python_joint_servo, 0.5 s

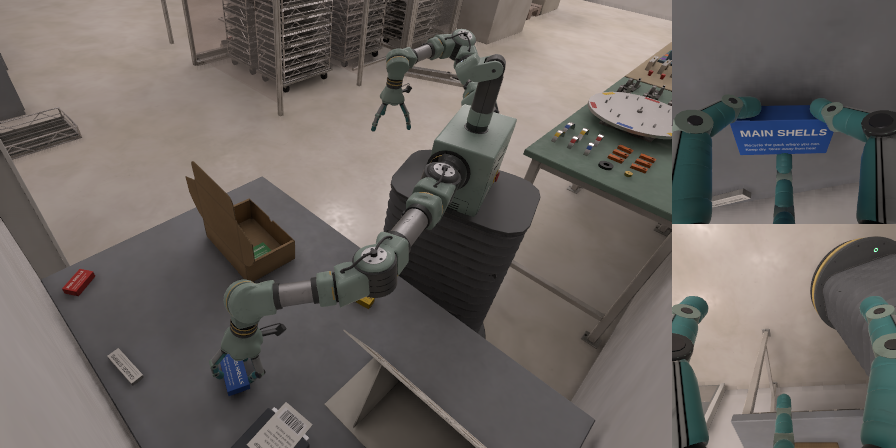R joints 127 53 -117 123 -100 98 82, 396 -258 179, 0 0 -100, -65 76 0, 142, tips 0 -82 146, 71 41 147, -70 41 147. L joints 96 93 -106 57 -115 86 114, 269 812 31, 7 16 -98, -99 10 -5, 61, tips 0 36 145, 31 -15 146, -39 -22 147. Torso joints 287. Base. Camera -152 1166 976, 35 -66 -67, -86 -51 5
right.servo_j([2.218, 0.929, -2.049, 2.141, -1.748, 1.708, 1.433])
right.gripper.move(0.142)
right.move_thumb(0.000, -0.082, 0.146)
right.move_index(0.071, 0.041, 0.147)
right.move_middle(-0.070, 0.041, 0.147)
left.servo_j([1.676, 1.630, -1.848, 0.990, -2.013, 1.509, 1.981])
left.gripper.move(0.061)
left.move_thumb(0.000, 0.036, 0.145)
left.move_index(0.031, -0.015, 0.146)
left.move_middle(-0.039, -0.022, 0.147)
torso.move(0.287)
base.move(0.000, 0.000, 0.000)

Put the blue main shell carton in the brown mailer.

right.move_thumb(0.000, -0.081, 0.147)
right.move_middle(-0.071, 0.041, 0.147)
left.servo_j([1.688, 1.775, -1.630, 1.490, -2.261, 1.788, 1.962])
left.gripper.move(0.046)
left.move_thumb(0.000, 0.029, 0.144)
left.move_index(0.020, -0.014, 0.143)
left.move_middle(-0.020, -0.011, 0.142)
